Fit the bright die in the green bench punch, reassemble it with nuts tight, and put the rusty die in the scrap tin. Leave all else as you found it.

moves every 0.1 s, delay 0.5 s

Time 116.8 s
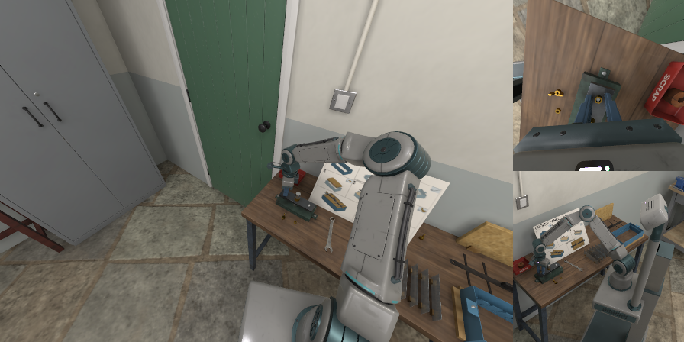C542 R537662387500600500510500600022e577559322

R500500500500442501500
R501500499500441501500e515518502
R500500500500441500500
R500500500501454500500
R499500500500477500500
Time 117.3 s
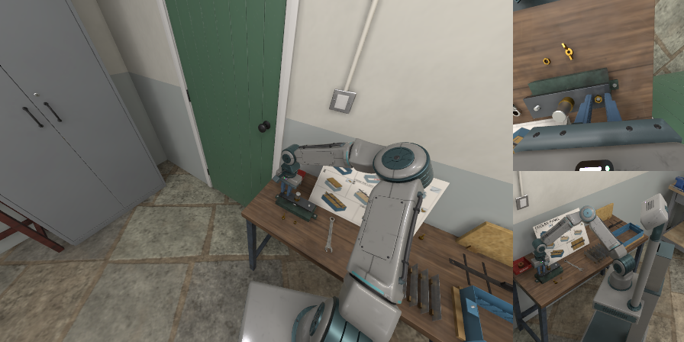C542 R537662387500600500419500559022e585567323

R500500500500494500500
hold
R500500500500500500478
hold
hold
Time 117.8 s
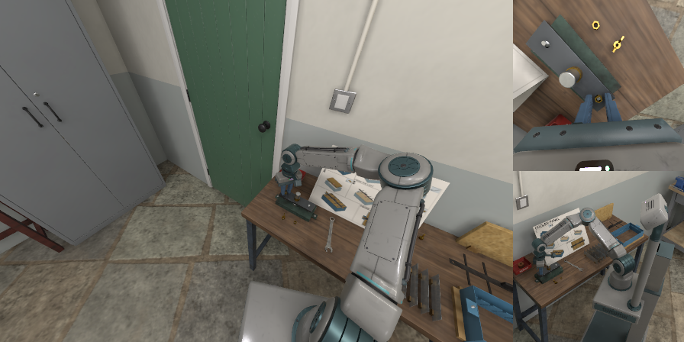C542 R537662387500600500407500464022e592574324

hold
R500500500500513500500e500499499
R500500500500535500500
R500500500500552500500
R500500500500557500500e488484498
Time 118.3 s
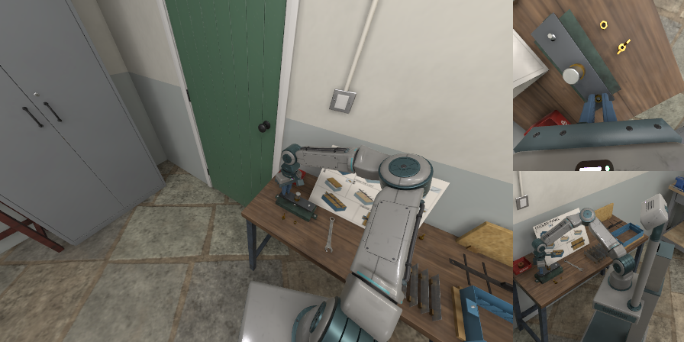C542 R537662387500600500409500459012e592574324

R500500500500558500500
R500500499499559500500
R500500499499559500500e485485498
R500500500499558500500
R500500500499558499500
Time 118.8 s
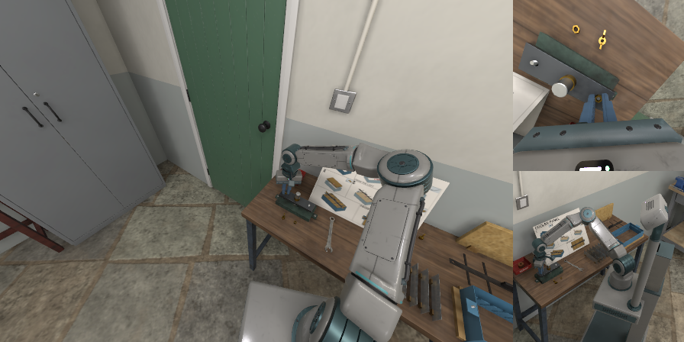C542 R537662387500600500401500510012e590571324

R499500500499559499500e482486498
R499500500500559499500
R499500500500558500500
R499501500500558500500
R499501500500559500500
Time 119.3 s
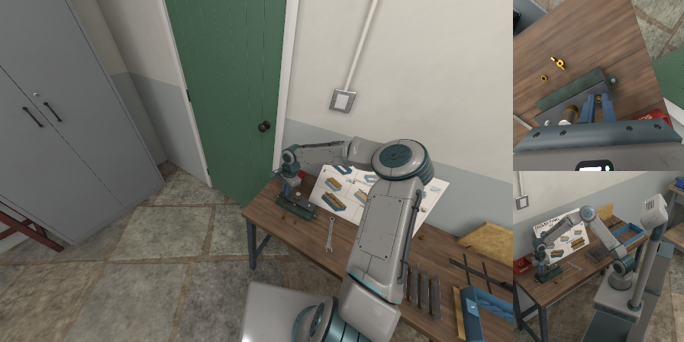C542 R537662387499600500459500591012e582563323

R500501500500559500500e482490499
R500501500499558500500
R500501501499558500500
R500501501499558500500
R500501501500559499500
